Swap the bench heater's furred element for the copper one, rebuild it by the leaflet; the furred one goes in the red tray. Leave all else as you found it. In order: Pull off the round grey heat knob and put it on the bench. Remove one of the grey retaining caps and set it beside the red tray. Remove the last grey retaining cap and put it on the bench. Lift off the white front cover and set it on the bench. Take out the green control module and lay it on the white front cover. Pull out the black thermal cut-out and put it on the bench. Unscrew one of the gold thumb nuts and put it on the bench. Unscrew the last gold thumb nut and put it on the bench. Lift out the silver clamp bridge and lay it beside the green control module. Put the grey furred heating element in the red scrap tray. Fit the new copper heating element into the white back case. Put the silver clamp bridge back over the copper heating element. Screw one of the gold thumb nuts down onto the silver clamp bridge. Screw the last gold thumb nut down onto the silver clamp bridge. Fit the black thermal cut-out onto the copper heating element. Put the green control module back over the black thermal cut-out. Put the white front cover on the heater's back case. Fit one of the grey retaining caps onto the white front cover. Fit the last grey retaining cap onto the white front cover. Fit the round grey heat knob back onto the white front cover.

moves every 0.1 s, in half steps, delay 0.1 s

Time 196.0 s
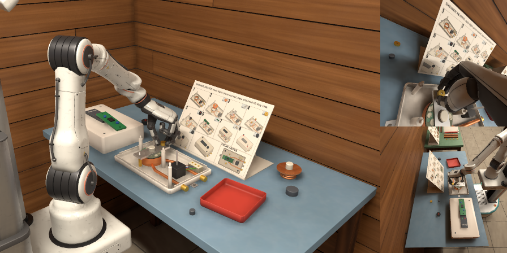C524 R475676614500600499593500537015t522548677i533584678m508584677r486559580l469559573e420563509

R502502497503446502500t500498500i500501500m500501500
R502500497503484500500t499497500i500501500m500502500
R502500497503532500500t499497500i500502500m500503500
R501498498503560500500t499493500i500507500m500508500r500499503l501498503
R503498500500572500500t500492500i500509500r500499506l500499504
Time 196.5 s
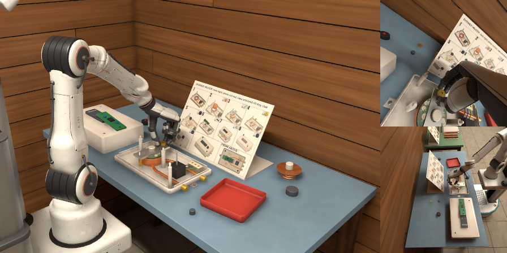C524 R475676613500600500587500549022t522544677i534587677m508587678r486559581l469559574e420563507

R503496500500584500500t500495500i500507501m501505500r500499505l501497507
R502496501498594499500t500499500i500501501m501501500l500499505
R502496501498600499500t500502500r500500503l501500502
R502498501497604500500r500500503l501500502
R501498498497608500500r500500503l501500502
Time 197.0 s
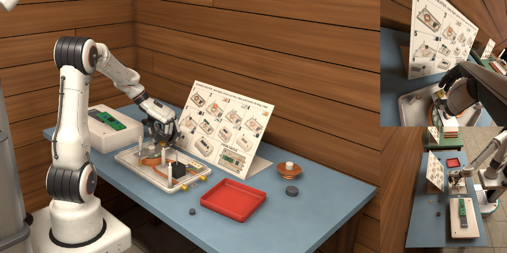C524 R475675614500600502595500468033t522539677i534593678m509593678r486557588l469557581e423569529

R500500500497610500500r500500503
R500502500498612503500r500500503l500500502
R501502498498612503500r500500503l500499502
R501502498499610502500
R500504497500610503500l501499501
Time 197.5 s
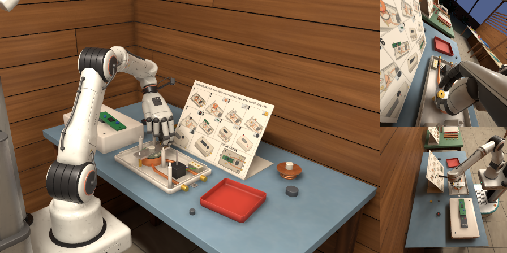C524 R476675614501600500522500402032t522540677i534593678m509593678r486557593l469556584e435584551

R500504497500612503500
R501502498500608503500t500502500i500497500m500498500
R500500497500602503500t500505500i500494500m500496500
R500500497500598503500i500494500m500496500
R500498497503574502500t500505500i500494500m500495500
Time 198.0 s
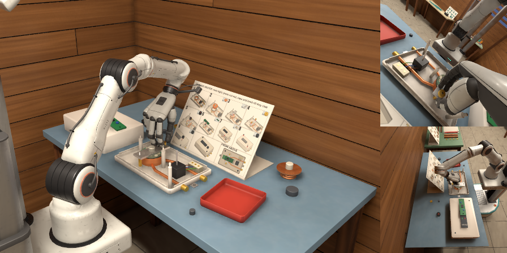C524 R476676614501600499430500428026t522543677i534589678m509590678r486557594l470555585e448590552

R498498499503536502500t500504500i500494500m500495500
R498498499503510502500t499504500i500494500m500501500
Rt499500500i500497500m500502500
R501498498502478501500t500506498i499497499m500497499r500500499l500500499
R501500498502440501500t501513496i498494497m500492498r500500496l501500496
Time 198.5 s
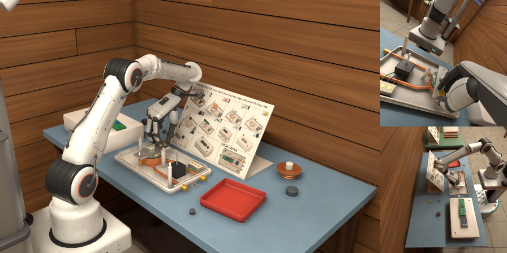C524 R476676614500600500416500446019t522546677i534584679m509589678r486557594l470555585e449589550

R497500500500412500500t501517495i498491497m499490497
R497500500501400498500i498491497r500500496l501501496
R498498499500392497500t500516495r500500496l501501496
R498500499498390499500t500516495r500500496
R497500498497390498500r500501496l500501497
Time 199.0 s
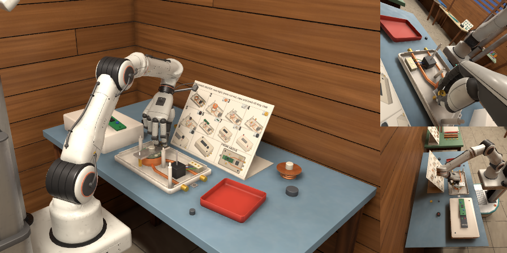C524 R476676614499600502488501401015t522548676i533582678m508586678r486557587l470556579e437586552

R497500498500390497500r500501496l500501497
R498500496500392497500
R498500496500392497500i499492497r499501496l500501497
R498500496500394497500
R498500493501396498500
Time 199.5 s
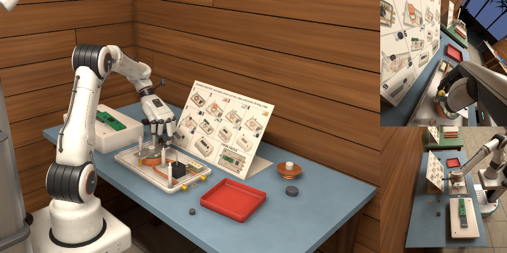C524 R475676614499600500579501439015t522547676i533582678m508585677r486558582l470558574e425572534

R498500493501396498500t499517495i499493498r500502498l500501498
R499500494503400500500
R500500493503404500500t499515496i499494498m500495498
R500500493503418500500t500506498i499497499m500498499r500499500l500500501
R500500493503432500500t500499500i500501500m500501500r500499501l500499501
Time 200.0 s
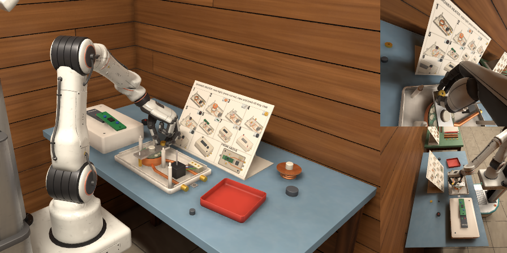C524 R475676614500600499596501529015t522547677i534582678m508585677r486560580l469559572e420564510

R500502493503440500500
R502500494503450500500t500498500i500501500m500501500
R504500495503472500500t499497500i500501499m500502500
R502500497t499495500i499504499m500505500r500499501l501500501
R501500496502500501500t498493500i499509499m500506500r500500505l501498505
